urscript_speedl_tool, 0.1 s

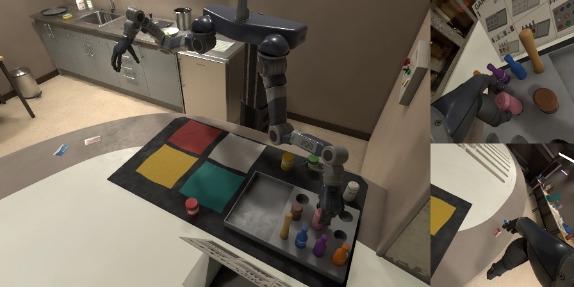R -466 599 1271, 0 100 0, -69 0 -72, 96, tips 15 -12 123, 21 106 124, 4 106 125, -13 107 122, -28 104 102. L 359 884 559, 0 100 0, 16 0 99, 37, tips 15 -18 124, 24 -70 126, 6 -69 125, -10 -43 56, -22 -42 51. Base. Camera 989, -3 67 74, 100 4 0

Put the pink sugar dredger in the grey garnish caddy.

speedl(in_tool([0.000, 0.000, 0.000, 0.00, 0.00, 0.00]), a=5) # right
rq_move(0) # right
set_thumb([0.000, 0.000, 0.000]) # right
set_index([0.000, 0.000, 0.000]) # right
set_middle([0.000, 0.000, 0.000]) # right
set_ring([0.000, 0.000, 0.000]) # right
set_little([0.000, 0.000, 0.000]) # right
speedl(in_tool([0.007, -0.004, 0.025, 0.00, 0.00, 0.00]), a=5) # left
rq_move(197) # left
set_thumb([0.000, 0.000, 0.000]) # left
set_index([0.000, 0.000, 0.000]) # left
set_middle([0.000, 0.000, 0.000]) # left
set_ring([0.000, 0.000, 0.000]) # left
set_little([0.000, 0.000, 0.000]) # left
set_base([0.000, 0.000, 0.00])
